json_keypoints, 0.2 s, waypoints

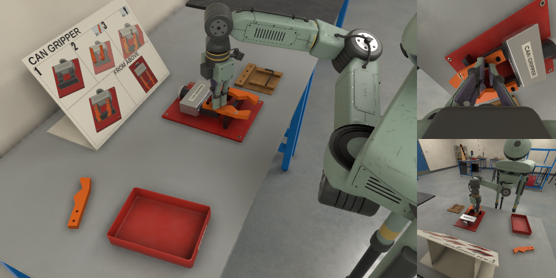R 658 -119 82, 0 0 -100, 96 -28 0, 9. Base. Camera 185 507 712, 45 -55 -71, -79 -62 -2
{"arm": {"points": [657.4, -119.8, 202.1, 644.0, -115.4, 82.0, 671.8, -123.5, 82.1]}, "base": [0.0, 0.0, 0.000]}

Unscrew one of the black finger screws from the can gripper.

{"arm": {"points": [660.7, -119.1, 202.1, 647.9, -121.9, 82.1, 673.8, -116.3, 82.1]}}
